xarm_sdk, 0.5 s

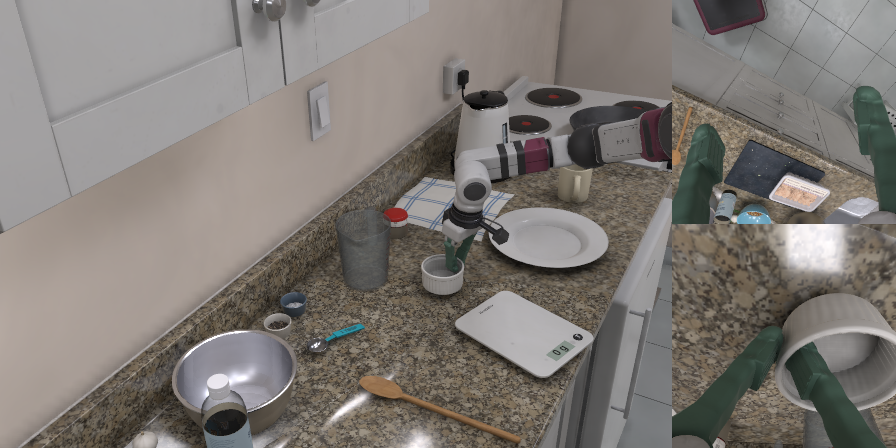R 339 -527 965, 8 -15 -98, 87 50 0, 5. L 271 287 1355, 0 0 -100, 0 100 0, 100. Camera 798 645 1803, -15 -85 -50, -98 20 -6
right.set_servo_cartesian([338.5, -527.5, 965.4, -179.8, 10.2, 119.9])
right.set_gripper_position(42)
left.set_servo_cartesian([270.6, 287.1, 1354.8, -179.9, 0.1, -180.0])
left.set_gripper_position(850)

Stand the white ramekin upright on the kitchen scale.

right.set_servo_cartesian([298.2, -447.5, 1004.1, -179.9, 10.1, 119.8])
right.set_gripper_position(0)
left.set_servo_cartesian([269.8, 287.7, 1354.7, -179.8, 0.2, -180.0])
